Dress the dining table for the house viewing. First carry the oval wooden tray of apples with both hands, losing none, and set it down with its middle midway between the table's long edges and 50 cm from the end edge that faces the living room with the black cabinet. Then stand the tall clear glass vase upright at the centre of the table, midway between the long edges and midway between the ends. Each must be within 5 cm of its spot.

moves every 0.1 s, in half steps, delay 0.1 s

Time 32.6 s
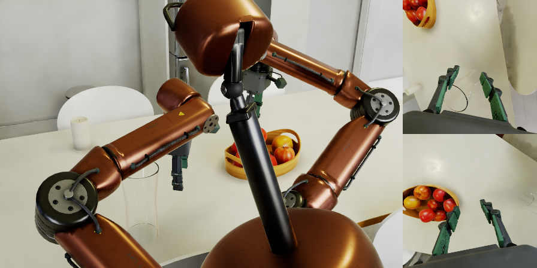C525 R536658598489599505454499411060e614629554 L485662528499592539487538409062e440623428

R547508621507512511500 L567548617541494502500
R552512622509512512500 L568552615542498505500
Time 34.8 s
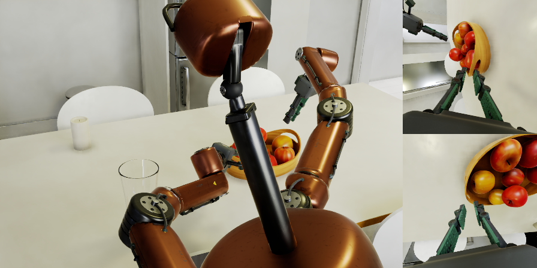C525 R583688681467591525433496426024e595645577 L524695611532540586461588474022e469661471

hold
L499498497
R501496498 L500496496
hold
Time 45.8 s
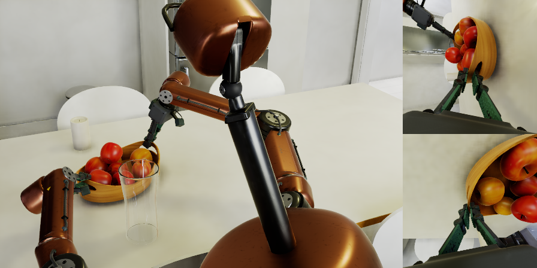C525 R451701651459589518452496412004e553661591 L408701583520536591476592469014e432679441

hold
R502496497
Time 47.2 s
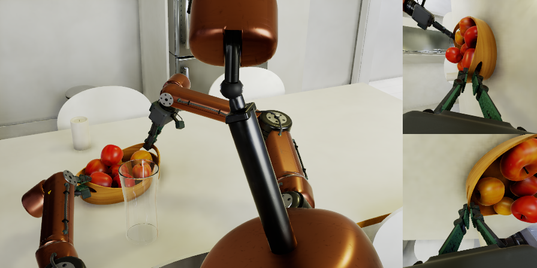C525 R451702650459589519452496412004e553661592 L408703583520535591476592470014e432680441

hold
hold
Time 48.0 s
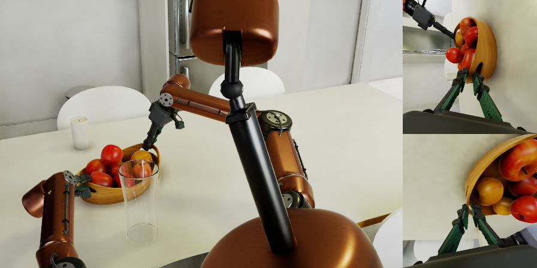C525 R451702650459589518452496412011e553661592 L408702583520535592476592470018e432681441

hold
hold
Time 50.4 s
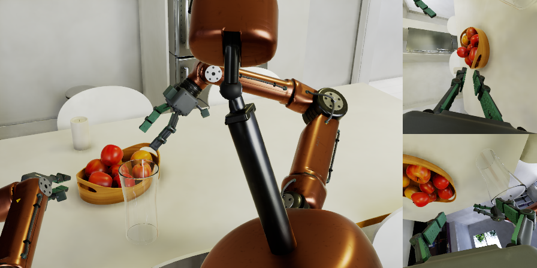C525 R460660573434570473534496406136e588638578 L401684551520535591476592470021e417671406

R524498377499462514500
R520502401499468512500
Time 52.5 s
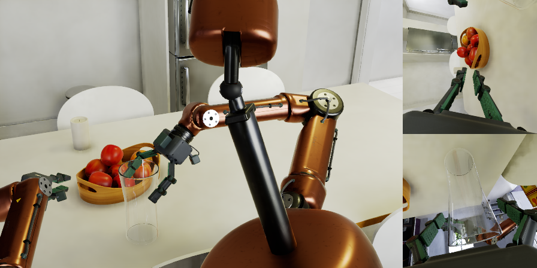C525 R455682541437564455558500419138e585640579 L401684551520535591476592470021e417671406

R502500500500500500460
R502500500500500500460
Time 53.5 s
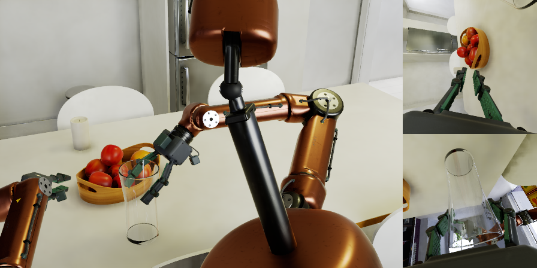C525 R455682541437564455558500419097e585640579 L401684551520535591476592470021e417671406

R500498498
R500490498
R500480500
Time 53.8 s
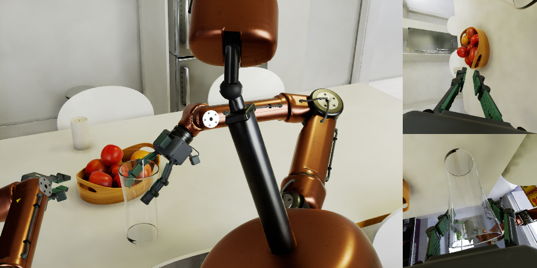C525 R455682541437564455558500419096e585640579 L401684551520535591476592470021e417671406

R500462500
R500446500
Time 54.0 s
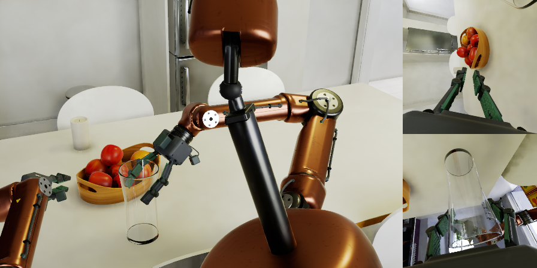C525 R455682540438564455558499419096e585640580 L401684551520535591476592469021e417671406

R502454498
R502470500
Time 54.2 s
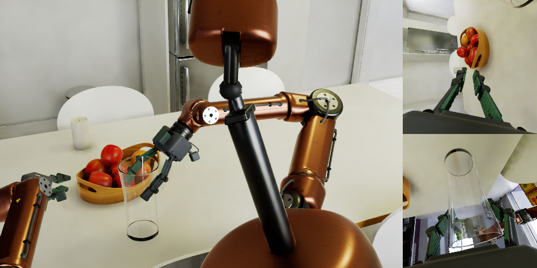C525 R455678541438564455558499419096e585640580 L401684551520535591476592470021e417671406

hold
hold
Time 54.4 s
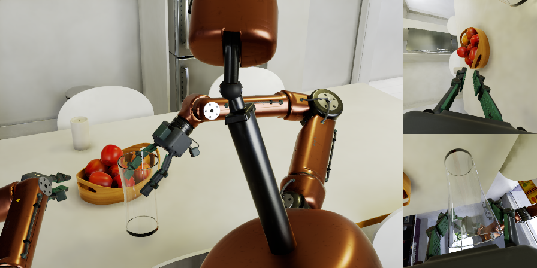C525 R455675540438564455558500419096e585640580 L401684551520535591476592470021e417671406

R502494500
hold
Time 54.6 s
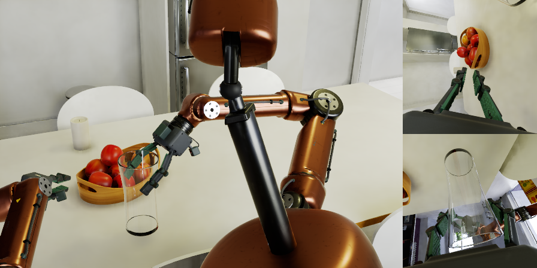C525 R455675541437564455558500419096e585640580 L401684551520535591476592470021e417671406

R505494508
R513494525500504500500
R526494554500508500500
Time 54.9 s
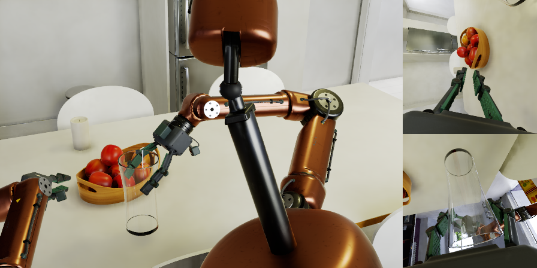C525 R455675541437564455558500419096e585640580 L401684551520535591476592470021e417671406

R539492585500514500500
R551488609502518500500e562482461
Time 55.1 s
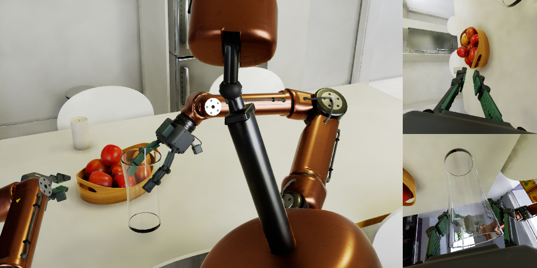C525 R457675546436563456556499417096e587639578 L401684551520535591476592470021e417671406

R559486621502520500500
R561486624502520500500
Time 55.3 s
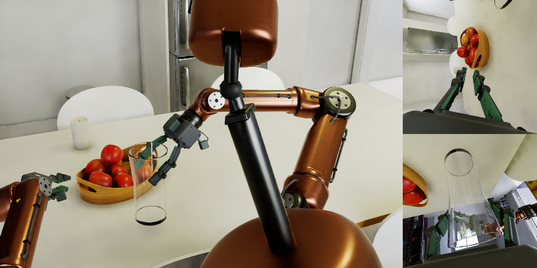C525 R460674552434563459553499415096e592637575 L401684551520535591476592470021e417671406

R565488624502520500500
R567488622502520500500e547500469
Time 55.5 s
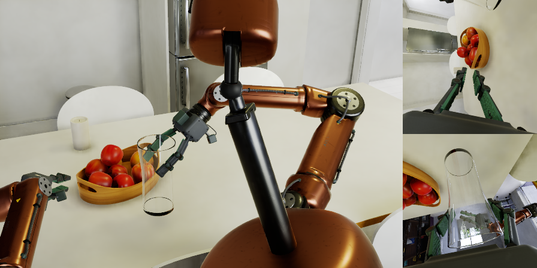C525 R466673565432563464547500412096e598636572 L401684551520535591476592470021e417671406

R569490622502520500500e544510475
R570492619500520500500e539520484
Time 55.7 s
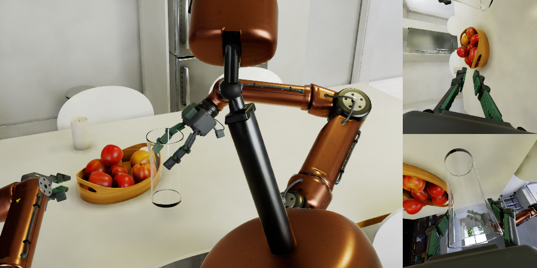C525 R472673575430563468542500409096e602635569 L401684551520535591476592470021e417671406

R571496621500520500500e535524488
R572496619500520500500e529520489
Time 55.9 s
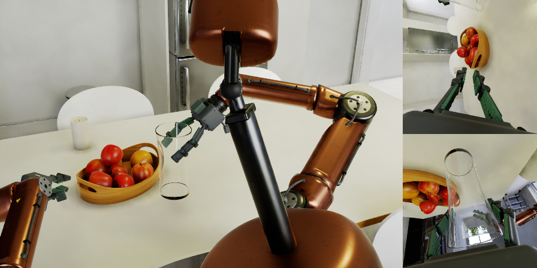C525 R476672583428563471538500407096e605637567 L401684551520535591476592470021e417671406

R574496619500522498500e525522491
R576496617502522498500e523524492
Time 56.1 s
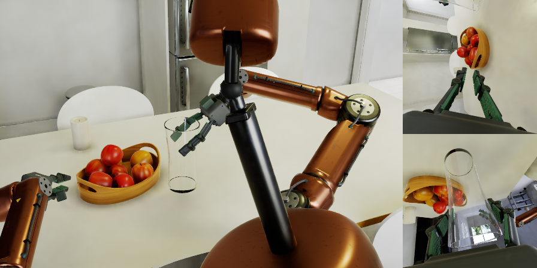C525 R483672596426563476531500405096e608639566 L401684551520535591476592470021e417671406

R578496615502522500500
R580496614502520500500
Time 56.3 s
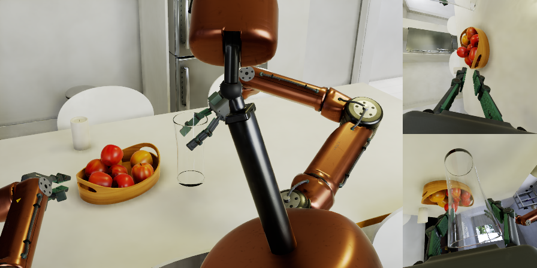C525 R490672605425564480525500403096e610641565 L401684551520536591476592469021e417671406

R582496614500520500500
R584496612500520500500
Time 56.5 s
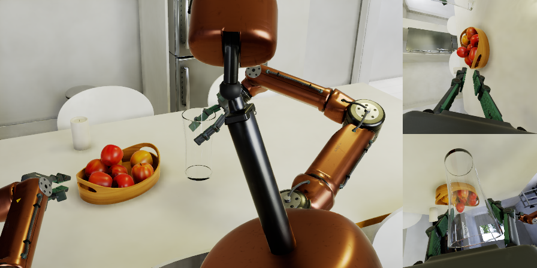C525 R496672615424563485520500402096e611642565 L401684551520536591476592469021e417671406

R584496610500522500500
R585496608502522500500
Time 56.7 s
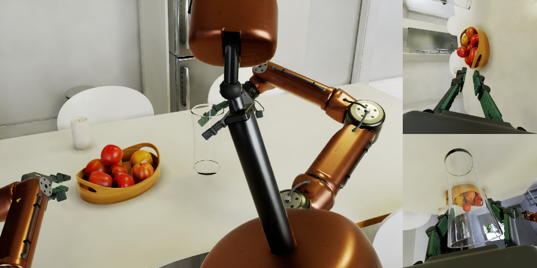C525 R503672624423563489514500401096e612643565 L401684551520536591476592469021e417671406

R587494608502522500500 L502498498
R589496606502520500500
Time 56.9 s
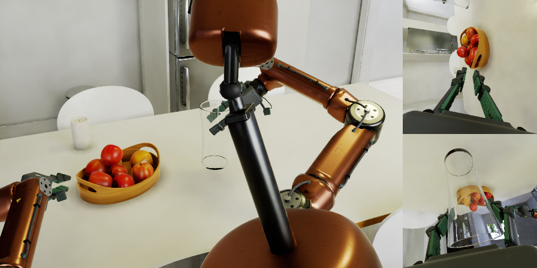C525 R510672633423563494508500400096e612643565 L401684551520536591476592469021e417671406

R591496605500520500500
R593500603500520500500
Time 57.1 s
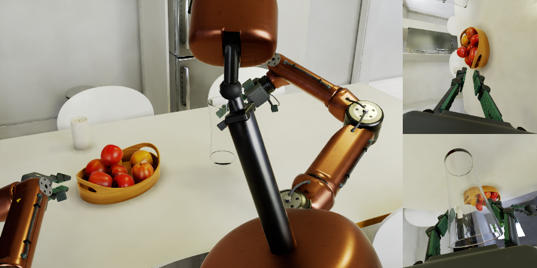C525 R518672642423563498503500400096e611643565 L401684551520536591476592469021e417671406

R593504601500522500500
R586514592502524500500
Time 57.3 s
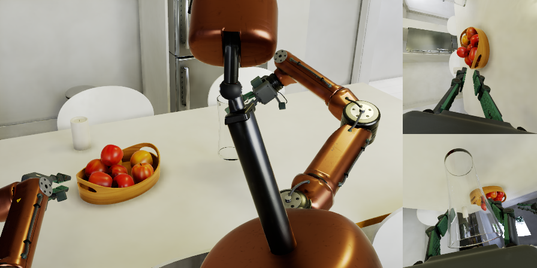C525 R526673651423563502497499400096e610644567 L401684551520536591476592469021e417671406

R574522577502524498500
R558530556502522498500
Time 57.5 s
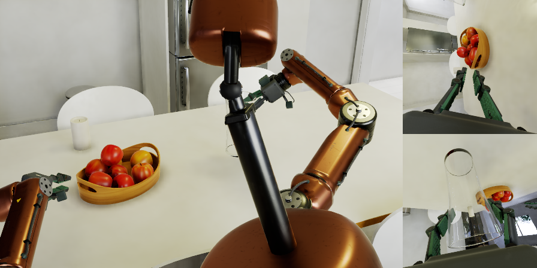C525 R533674659423563507491500400096e608645569 L401684551520536591476592469021e417671406

R538534536
R520534518500508500500
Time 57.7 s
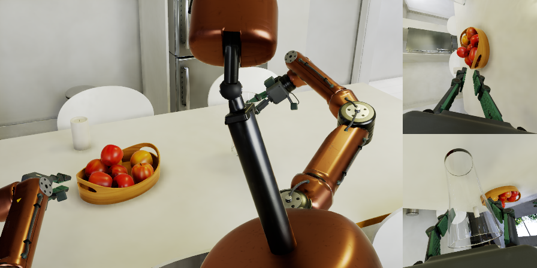C525 R537677664424563512484500401096e608645569 L401684551520536591476592469021e417671406

R509526507500504500500
R504514500
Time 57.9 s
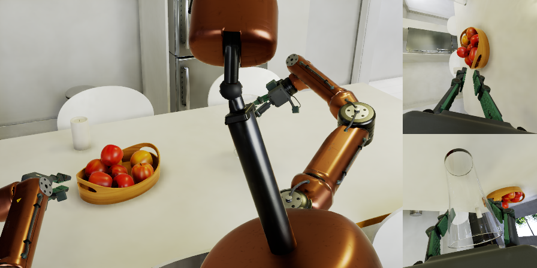C525 R539681665424563514483500402096e608646569 L401684551520536591476592469021e417671406

hold
hold
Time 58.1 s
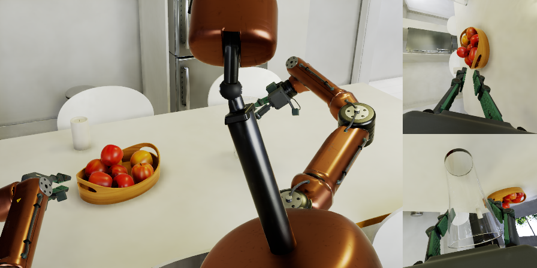C525 R539682665424563514482500402096e608646569 L401684551520536591476592469021e417671406

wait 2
R502498498
R500502498500500500540
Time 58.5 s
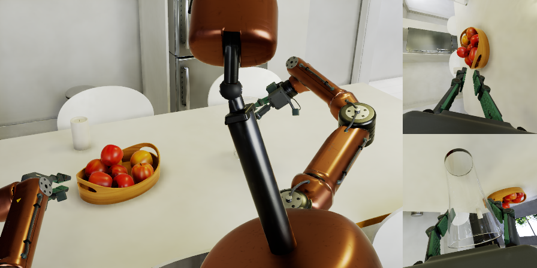C525 R539682665424563514482500402096e609646569 L401684551520536591476592469021e417671406

R500504498
hold
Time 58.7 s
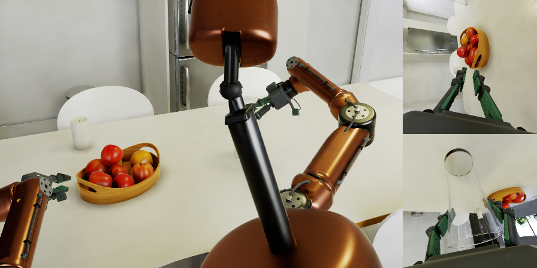C525 R539682665424563514482500402097e609646569 L401684551520535591476592470021e417671406

hold
hold
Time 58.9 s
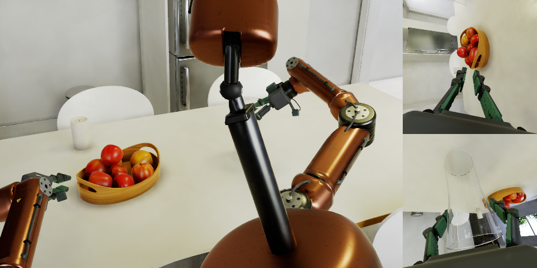C525 R539683665424563514482500402110e609646569 L401684551520535591476592470021e417671406

hold
hold
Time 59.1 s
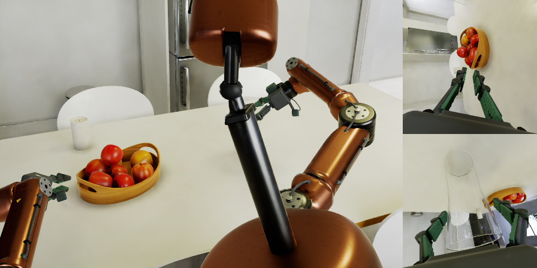C525 R539683665424563514482500402127e609646569 L401684551520535591476592470021e417671406

hold
R504496498
